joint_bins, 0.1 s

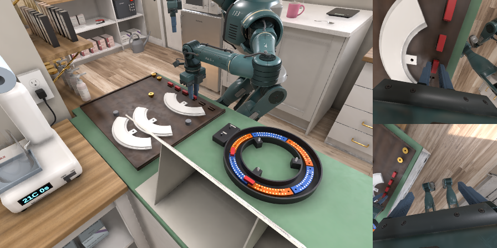R joints 120 18 -92 90 -62 97 -107, 416 -28 233, 0 0 -100, 0 -100 0, 110. L joints 85 79 -86 127 89 -89 -2, 345 319 32, 0 -1 -100, -77 -64 0, 20. Torso joints 302. Base. Camera 380 1133 559, 1 -76 -65, -100 4 -5

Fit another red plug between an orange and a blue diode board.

128 128 128 128 128 128 128 255 128 128 128 128 128 128 128 0 128 128 128 128
